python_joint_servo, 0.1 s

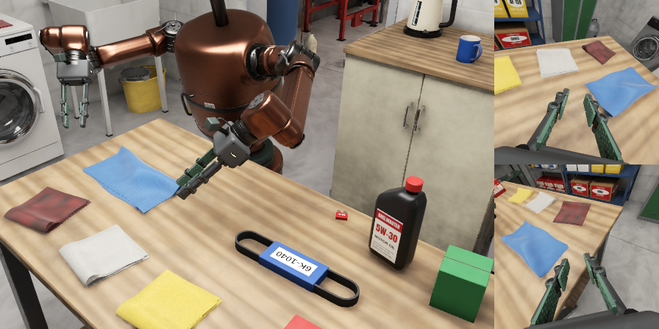R joints 91 37 -32 79 -112 81 5, 780 47 106, 48 49 -72, 72 -70 0, 36. L joints -56 138 30 40 14 70 -85, 785 550 105, 56 -48 -68, -65 -76 0, 37. Torso joints 172. Camera 1387 1298 762, -62 -57 -53, -67 74 -1
right.servo_j([1.584, 0.643, -0.562, 1.375, -1.951, 1.408, 0.092])
right.gripper.move(0.036)
left.servo_j([-0.982, 2.404, 0.517, 0.706, 0.245, 1.215, -1.475])
left.gripper.move(0.037)
torso.move(0.172)

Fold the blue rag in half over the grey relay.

finish()
